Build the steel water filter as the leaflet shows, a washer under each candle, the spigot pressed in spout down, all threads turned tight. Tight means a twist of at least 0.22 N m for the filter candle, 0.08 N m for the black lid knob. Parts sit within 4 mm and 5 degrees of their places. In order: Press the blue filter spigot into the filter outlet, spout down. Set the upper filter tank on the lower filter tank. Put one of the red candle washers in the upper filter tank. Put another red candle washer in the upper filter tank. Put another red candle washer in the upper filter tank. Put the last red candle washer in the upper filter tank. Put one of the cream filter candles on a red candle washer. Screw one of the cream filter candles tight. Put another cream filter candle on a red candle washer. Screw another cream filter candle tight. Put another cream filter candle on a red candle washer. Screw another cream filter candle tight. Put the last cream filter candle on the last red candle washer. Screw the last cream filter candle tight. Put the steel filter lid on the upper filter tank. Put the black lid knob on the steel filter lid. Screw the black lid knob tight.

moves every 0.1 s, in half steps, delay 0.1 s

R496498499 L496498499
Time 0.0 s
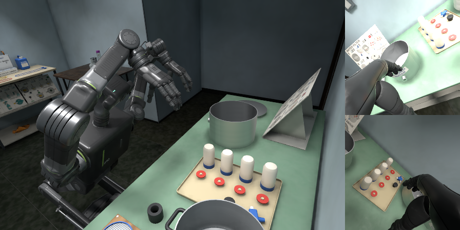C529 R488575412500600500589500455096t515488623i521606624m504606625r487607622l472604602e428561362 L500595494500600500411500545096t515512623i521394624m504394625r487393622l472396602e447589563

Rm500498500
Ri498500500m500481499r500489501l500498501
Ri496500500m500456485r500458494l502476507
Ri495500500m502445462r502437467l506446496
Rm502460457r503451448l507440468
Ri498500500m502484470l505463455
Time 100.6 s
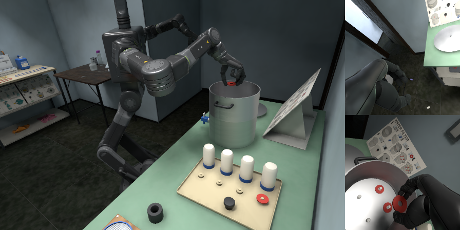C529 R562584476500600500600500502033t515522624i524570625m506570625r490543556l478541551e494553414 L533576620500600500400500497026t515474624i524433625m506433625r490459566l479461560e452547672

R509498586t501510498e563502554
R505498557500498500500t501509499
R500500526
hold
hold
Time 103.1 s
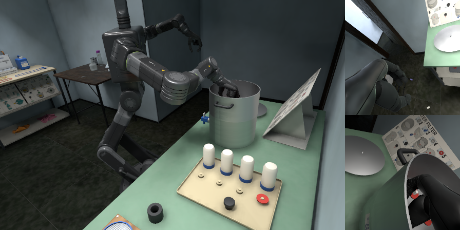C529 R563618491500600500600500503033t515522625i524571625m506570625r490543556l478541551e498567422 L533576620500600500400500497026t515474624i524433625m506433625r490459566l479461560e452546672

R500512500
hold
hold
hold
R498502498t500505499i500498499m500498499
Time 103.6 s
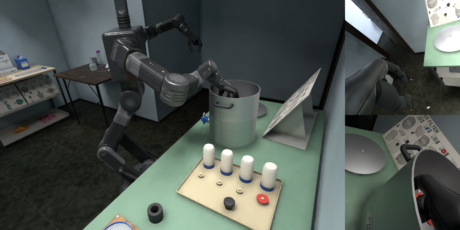C529 R563620492500600500600500503033t515522625i524571625m506570625r490543556l478541551e498568422 L533576620500600500400500497026t515474624i524433625m506433625r490459566l479461560e452546672

R498504498t501500500i500499500m500499500
Rt500499500i500501500m500501500
Rt500499500i500502500m500502500
R500492500t500498500i500503500m500503500
R500482500t500497500i500503500m500503500
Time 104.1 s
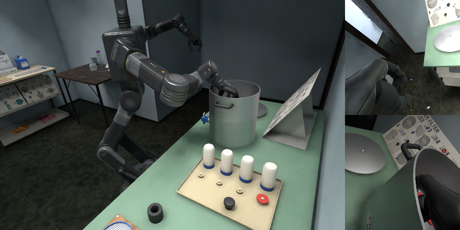C529 R563621491500600500600500503037t515520625i524573625m506572626r490543556l478541551e498568422 L533576620500600500400500497026t515474624i524433625m506433625r490459566l479461560e452546672

R498454500t500496500i500504500m500505500r500499504l500499502
R498424498l501498505
R500398498r501497504l500499504
R499388496r500499505
R500384490500502500500r500499505l500500502e511446494
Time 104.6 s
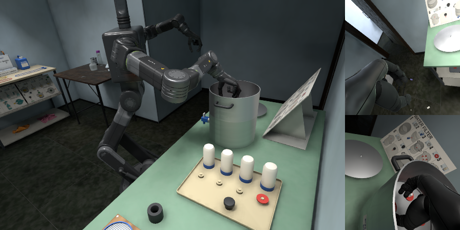C529 R563605492500600500600500503046t515516625i524577625m506577626r490540561l478540555e500562421 L533576620500600500400500497026t515474624i524433625m506433625r490459566l479461560e452546672

R500390474500506500500t500498500i500502500m500502500r500500504
R502418438498512502500l501500502
R503446401498516502500r500500501
R505478377495522503500r500500501l500500502
R506496369495524503500
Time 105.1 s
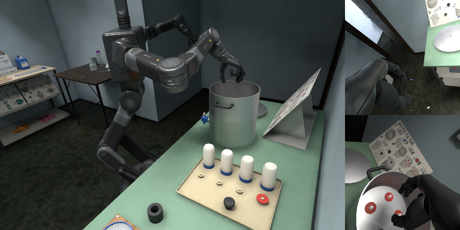C529 R564584477499600499600500493050t515514625i524579625m506579626r490540565l479540558e494552414 L534576621500600500400500497026t515474624i524433625m506433625r490459566l479461560e452546672

R506504367495524503500
R506506367496524501500l501499501e437488460
R506512371496524501500e444486467
R506524369496524501500
R505540375496522501500
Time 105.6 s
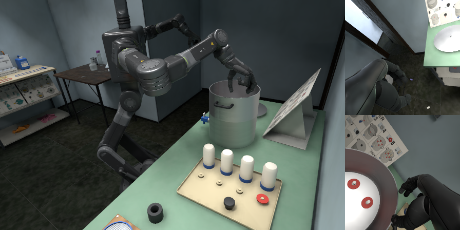C529 R565586444496600496596502473050t515514625i524579625m506579626r490540566l479539560e480550405 L533576620500600500400500497026t515474624i524433625m506433625r490459566l479461560e452546672

R504550381496520501500
R505562387496520501500
R505568389494520499500
R505572391494520499500
R505572391494520499500
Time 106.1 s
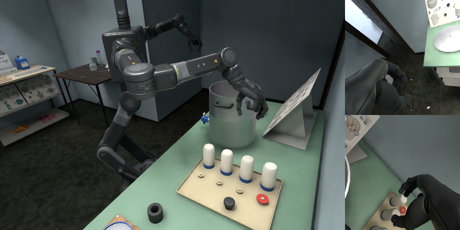C529 R567601415494600493590502456050t515514625i524579625m506579626r490540566l479539560e472552402 L533576620500600500400500497026t515474624i524433625m506433625r490459566l479461560e452546672

R505572391496520499500
R504570393496520499500
R506570398496520501500e517514509
R505568402494520501500
R506558422494516499500
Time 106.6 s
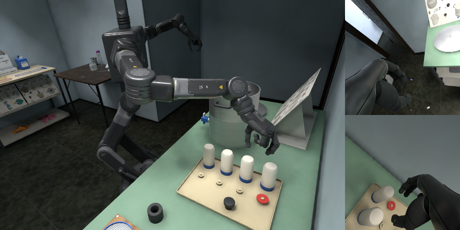C529 R568619388492599491581502441050t515514625i524579625m506579626r490540566l479539560e474556404 L533576620500600500400500497026t515474624i524433625m506433625r490459566l479461560e452546672

R505550444496510499500
R502546464498506500500
R502548476498504498500
R500550484498504498500
R502548488
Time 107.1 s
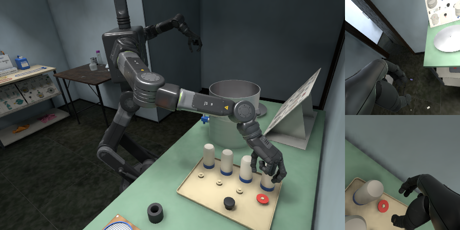C529 R568633376491599490576500435050t515514625i524579625m506579626r490540566l479539560e479562407 L533576620500600500400500497026t515474624i524433625m506433625r490459566l479461560e452546672

R500548490498502500500
R501546492
R501532496
hold
hold
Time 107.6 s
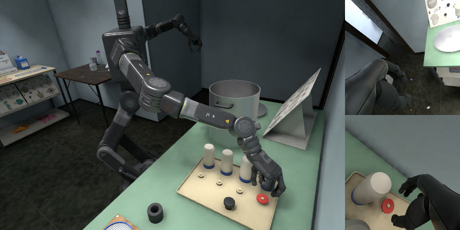C529 R569643373491599489575499434050t515514625i524579625m506579626r490540566l479539560e482566409 L533576620500600500400500497026t515474624i524433625m506433625r490459566l479461560e452546672

hold
hold
hold
R500496502
hold
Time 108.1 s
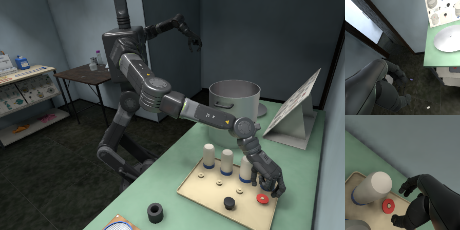C529 R568643374492599489575499434050t515514625i524579625m506579626r490540566l479539560e482566409 L533576620500600500400500497026t515474624i524433625m506433625r490459566l479461560e452546672

hold
hold
R498522502500502500500
R498544502502502502500
R500552502
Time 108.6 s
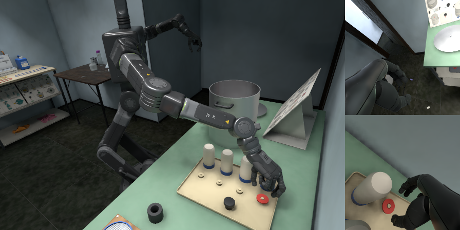C529 R568646374491599489575500434050t515514625i524579625m506579626r490540566l479539560e483568411 L533576620500600500400500497026t515474624i524433625m506433625r490459566l479461560e452546672

R502542500t500503500i500497500m500497500
R500532500t500505500i500495500m500495500
R498524500t500505500i500495500m500494500
R500514502t500505500i500495500m500494500
Rt500505500i500495500m500494500
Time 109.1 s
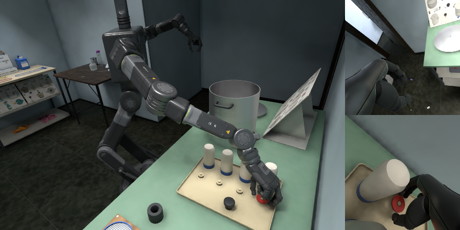C529 R568655374490599490575501434040t515519625i524574625m506574626r490540566l479539560e486573415 L533576620500600500400500497026t515474624i524433625m506433625r490459566l479461560e452546672

R498500500t500504500i500495500m500494500
Rt500500499i500495500m500499499
Rt500504499i499499500m500498499
Rt500509498i499498499m500496498r500500498l500501498
Rt501514498i499496499m500493498r500500497l501500497
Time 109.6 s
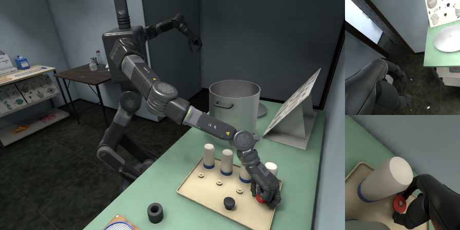C529 R568656374491599490575501434035t515521624i524570626m506571625r490540566l479539560e486573415 L533576620500600500400500497026t515474624i524433625m506433625r490459566l479461560e452546672

Ri499494499r500500497l501500497
Rm500493498r500500497l501500497
R500484500r500500497
R500460500r500500497l500500498
R500444500r500500497l500500498e483464477
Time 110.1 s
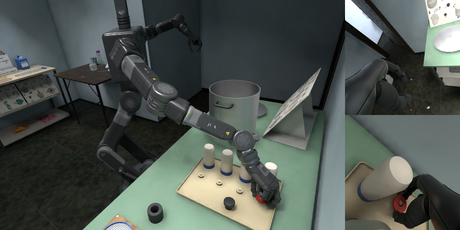C529 R568654374490599490575501434033t515522624i524570625m506570625r490540561l479539555e485572413 L533576620500600500400500497026t515474624i524433625m506433625r490459566l479461560e452546672

R500442502
R499442504r500501497l500501498
R499438506
R499436508
R499440508t500513497r499501499l500501499
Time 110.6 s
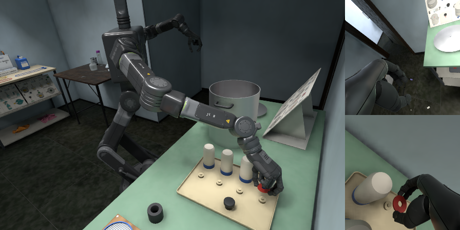C529 R568640374491599490575500434033t515522624i524570625m506570625r490540557l479540552e481564408 L533576620500600500400500497026t515474624i524433625m506433625r490459566l479461560e452546672

R495442517500502500500
R495434534
R492426555500504500500r500502499l500501499
R486424577500508500500
R483424595500508500500
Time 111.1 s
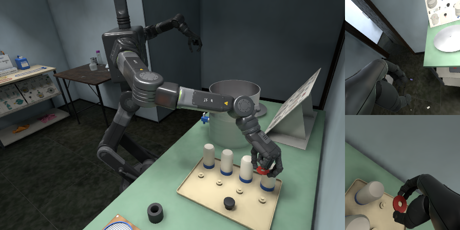C529 R567624382491599490573500432033t515522624i524570625m506570625r490542556l478542551e475557404 L533576620500600500400500497026t515474624i524433625m506433625r490459566l479461560e452546672

R482426604502508500500
R482428604502510502500e504480499
R484428607502510502500
R484428607500510502500
R483430609500508502500
